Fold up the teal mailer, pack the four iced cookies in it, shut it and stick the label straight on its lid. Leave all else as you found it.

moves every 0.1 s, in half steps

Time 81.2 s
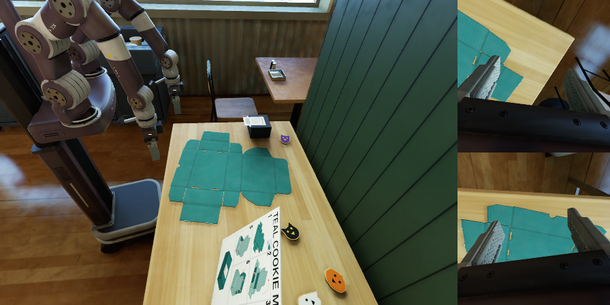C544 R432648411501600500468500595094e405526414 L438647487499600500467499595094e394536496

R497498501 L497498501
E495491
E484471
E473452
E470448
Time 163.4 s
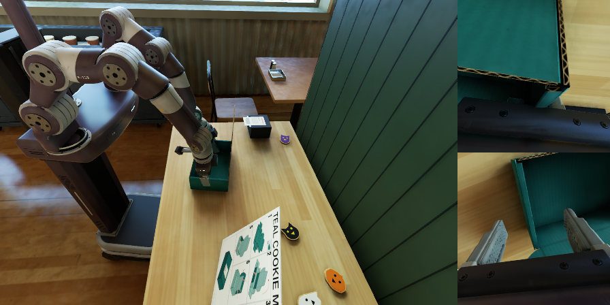C544 R485662394507597523503476597084e437552382 L490687455544590497506500600013e435573464

hold
R467498462486502509500 L498498500500500500540
R437496426473504516500 L498496500500500500540
R428494413469504519500 L496486499500500500540
R437494424471502518500 L493474497499500506535
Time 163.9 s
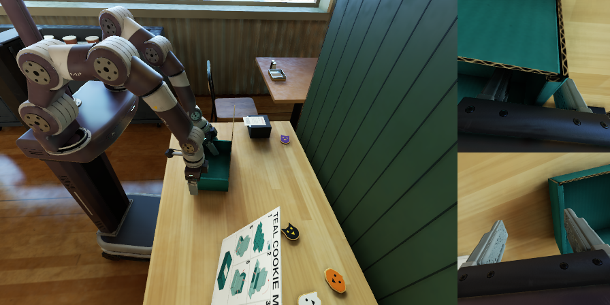C544 R473662380497600507508494600084e435548380 L490685455543590497506500600073e435571464

R461496453480502512500 L496460499496502517500
R486498483 L496454501495504526500
L496450501494504528500
R498500500 L491444504486504532500
L485434507477506536500e525442540
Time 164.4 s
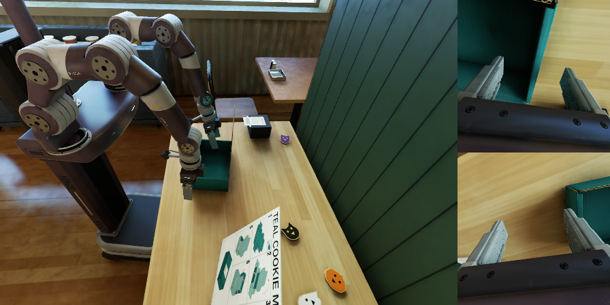C544 R470662376493600501508500600084e434547380 L489672454520597488508511599084e447554465

Re500502500 L488420519478504531500e502446547
L493410534486502521500
L500404549498502509500
L507402560509500496500
L512398565516498488500
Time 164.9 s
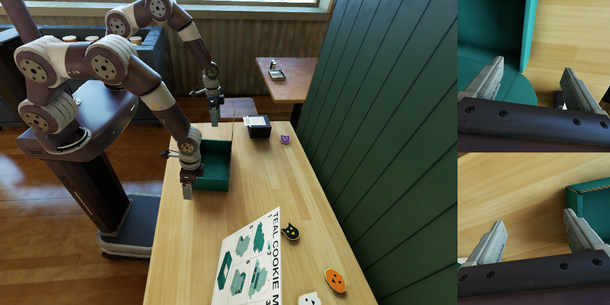C544 R470661376493600500508500600084e434548380 L489647466511598484508516598084e441537476

L510396565516498486500
L510396565516498486500
L510398565518498488500
L512396567518498488500
L512396567517500486500
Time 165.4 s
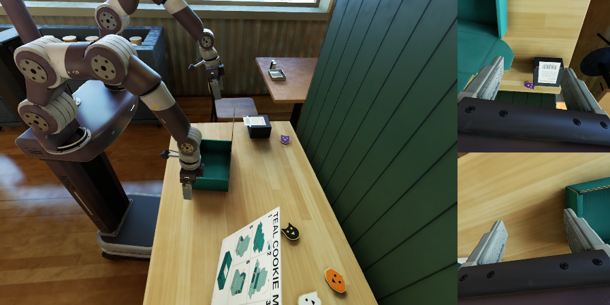C544 R470661376493600500508500600084e434548380 L492620483524597498508500600084e426522480

L509404561516500486500
L507418552512498489500
L505448534509498494500
L503478514
hold
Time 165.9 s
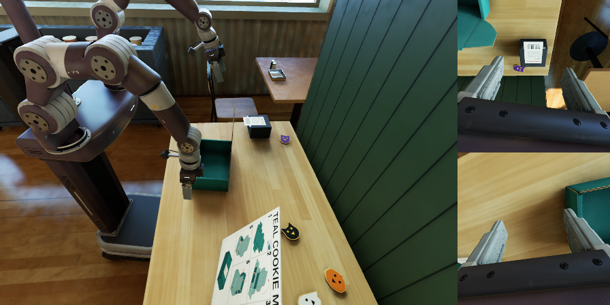C544 R470661376493600500508500600084e434548380 L494606492530595505507492599084e417516482

L498498500
hold
hold
R496498499
R494498499 L496498501
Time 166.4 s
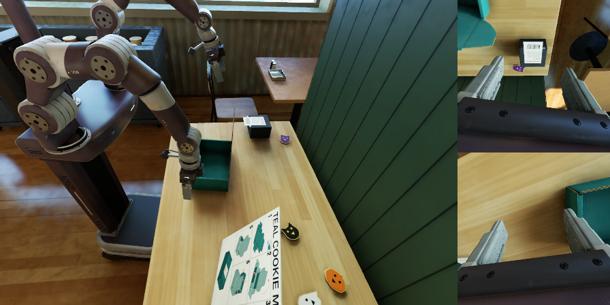C544 R470661376493600500508500600084e434547379 L494606492530595505507492599084e417516482

hold
hold
hold
B504501496
B514502484
B528503469
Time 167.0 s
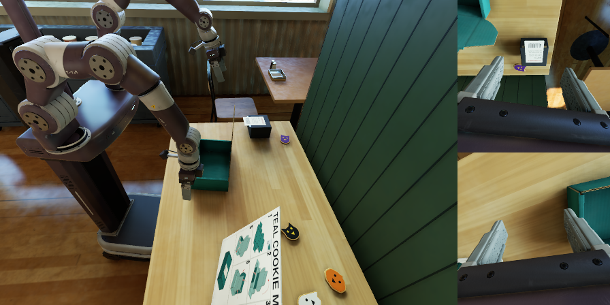C544 R470661375493600500510500599084e435547378 L496606490530595505509492599084e420516481

B540504455
B549505445
B555505438
B556505437
B553504440
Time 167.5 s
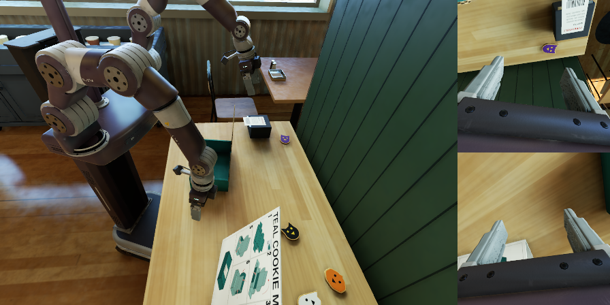C544 R483662353493600502530500595084e449547364 L532607462530595499529492596084e455516468

B545504448
B535504460
B522503475
B509501490
hold
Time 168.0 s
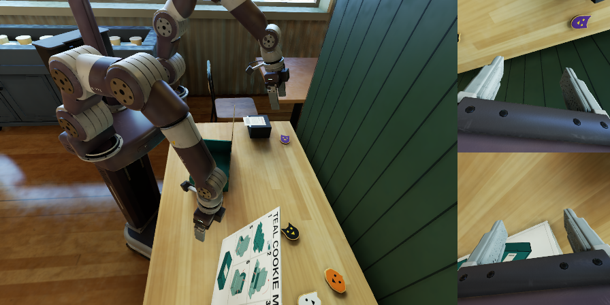C544 R488662339493600503542500591084e455547354 L551607440530595495540492591084e474516457

hold
R499498498
hold
hold
hold
